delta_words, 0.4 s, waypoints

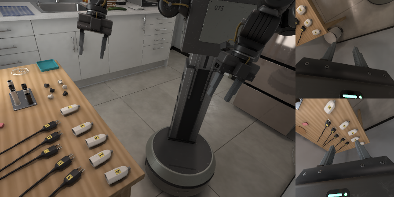R -173 269 620, -10 92 -38, 96 20 22, 60. L 254 300 468, -24 96 -16, 97 25 -1, 50. Camera 558, 6 58 81, 99 -10 0

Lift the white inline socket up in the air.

R left 25 down 21 away 26 tipnear 14 ccw 19 tipleft 12 L left 51 down 2 near 7 tipnear 6 ccw 6 tipleft 13
